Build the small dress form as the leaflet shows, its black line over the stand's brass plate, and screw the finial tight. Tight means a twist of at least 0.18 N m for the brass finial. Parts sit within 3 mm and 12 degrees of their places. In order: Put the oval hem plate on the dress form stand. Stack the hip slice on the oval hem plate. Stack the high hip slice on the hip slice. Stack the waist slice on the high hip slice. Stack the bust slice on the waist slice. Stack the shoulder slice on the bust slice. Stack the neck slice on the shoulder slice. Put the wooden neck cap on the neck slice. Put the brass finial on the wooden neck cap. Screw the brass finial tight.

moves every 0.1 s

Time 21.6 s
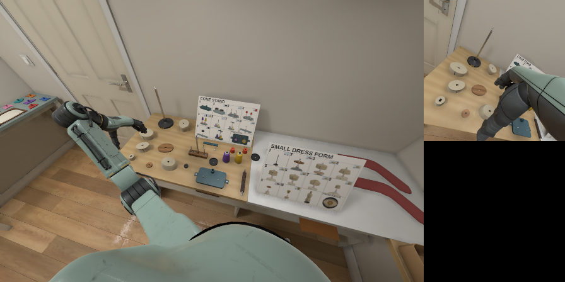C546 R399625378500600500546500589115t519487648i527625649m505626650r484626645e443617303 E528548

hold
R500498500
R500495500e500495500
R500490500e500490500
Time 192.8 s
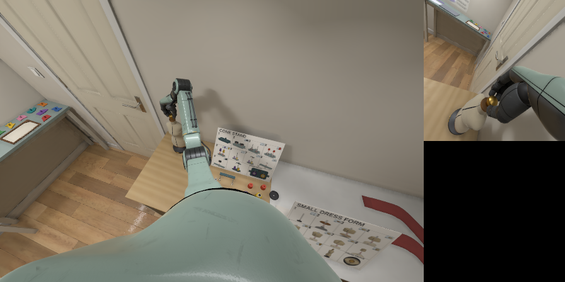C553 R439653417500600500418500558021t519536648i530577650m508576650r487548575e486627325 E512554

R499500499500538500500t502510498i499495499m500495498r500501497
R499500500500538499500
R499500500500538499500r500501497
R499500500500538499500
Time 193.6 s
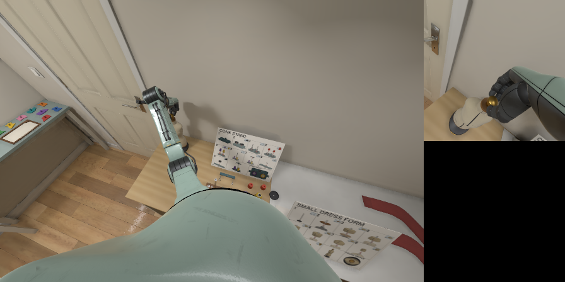C553 R439653417498600500528501596021t518536648i530577650m508575649r487550568e471630317 E512554

R499500501500538498500
R499500501500537499500
R499500501500535499500
R499499501500526499500t502505499i500498499m500498499
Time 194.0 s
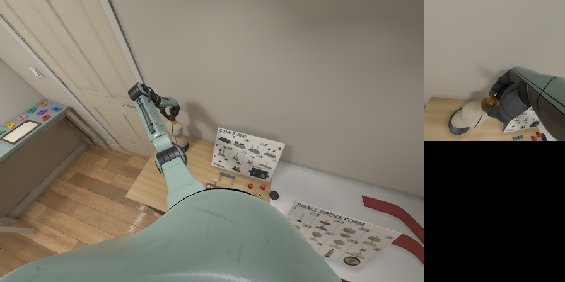C553 R439653417499600500575500567021t518536648i530577650m508575649r487552567e462618322 E512554

R500499501499513499500t501500500i500501500m500499500
R500500501t500499500m500501500
Ri500501500
Rt501499500i500501500m500501500
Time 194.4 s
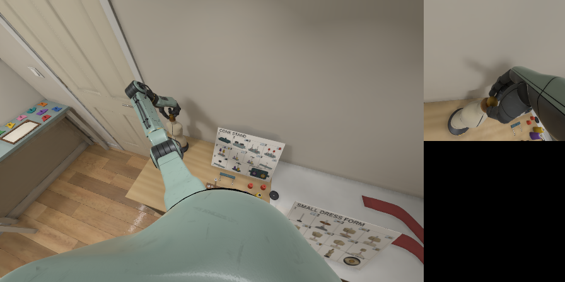C553 R439653417500600500582500558024t518534649i530578650m508577650r487552567e460614324 E512554

Ri500502500m500501500
Rt501498500i500502500m500503500
R500500500500493500500
R500499500500480500500
R501500499500470500500m500501500r500498505
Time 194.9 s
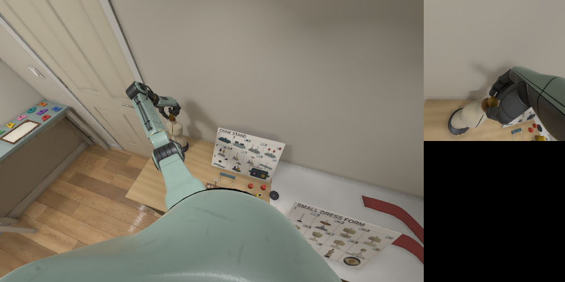C553 R438653417500600500576500565028t518532649i530580650m508580650r487552567e462618322 E512554

R502500499501465500500t501500500r500497508
R501500499500463501500i500501500m500501500r500497508
R501500500500462501500r500499506
R501501500500462501500r500499504
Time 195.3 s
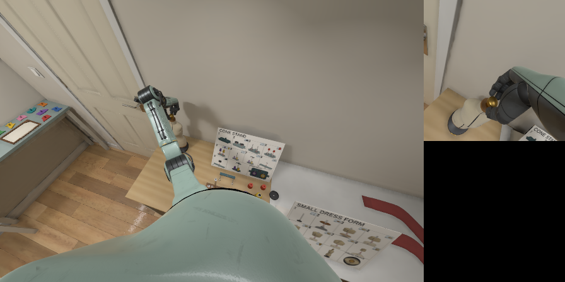C553 R439653417500600500525500597029t519532649i530581650m508581650r487549576e471630317 E512554

R501501500500462501500r500500503
R501500500500462501500
R501500500500462501500r500500501
R500500500500462501500
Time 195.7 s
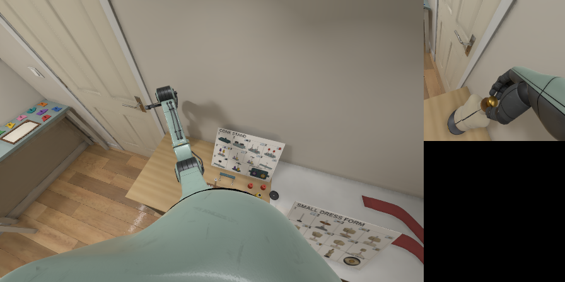C553 R439653417501600500468500595030t519532649i530581650m508581650r487549579e480633317 E512554

R500500500499462501500
R501500501499462501500
R501499501499462501500
R501500500499462501500t500502500i500499500m500498500
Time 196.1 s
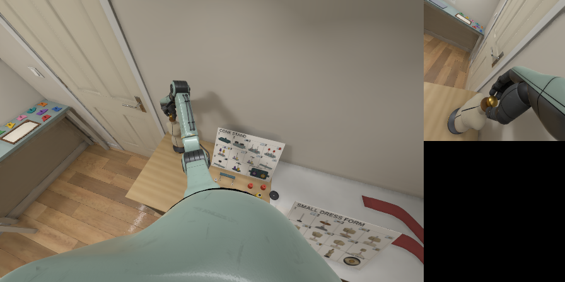C553 R439653417501600500421501561030t519532649i530581650m508581650r487548579e485627325 E512554

R500499500499464501500t500505500i500496500m500495500
R500499500499467501500
R500499500499478501500t500504500i500496500m500496500
Rt500501500i500499500m500500499
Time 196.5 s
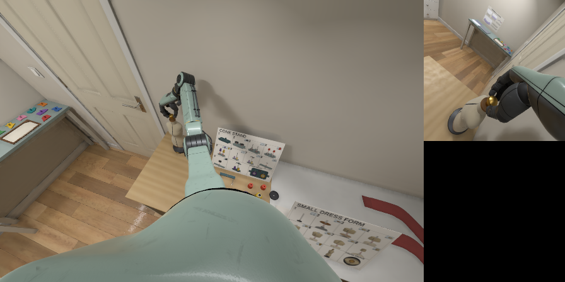C553 R439653417500600500402500519023t519535649i530578650m508576650r487548579e487615334 E512554

R500500499499510500500t500506498i500498499m500498499r500500498
R500500499500525500500t501510497i500496498m500497498r500500496
R500500499500532500500t501511497m500496499
R499500499500536500500i499495499m500495499r500500496
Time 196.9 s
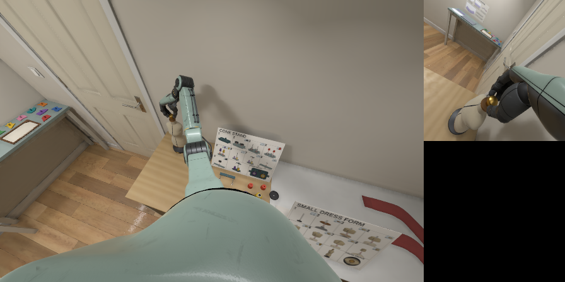C553 R439653417500600500412500547021t519536648i531578649m508576649r487549576e487623328 E512554

R499500499500538500500t502510498r500500497
R499500499500538500500r500500497
R499500500500538499500r500501497
R499500500500538499500
